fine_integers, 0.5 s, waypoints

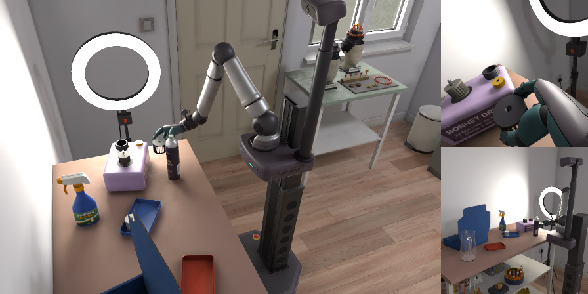R 484 -254 1102, 66 50 -56, 61 -79 0, 61, tips 15 9 124, 23 84 125, 6 86 125, -10 42 56, -22 42 51. Base. Camera 736 1144 2120, -30 -75 -59, -93 36 2
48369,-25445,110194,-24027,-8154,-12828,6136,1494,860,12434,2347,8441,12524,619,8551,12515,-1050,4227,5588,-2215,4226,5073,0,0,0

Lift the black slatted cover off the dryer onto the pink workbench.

47932,-25583,102875,-24459,-7525,-12925,4635,1618,3072,12215,2252,7316,12433,618,7519,12310,-1071,4250,5575,-2174,4226,5058,6,-5,-1
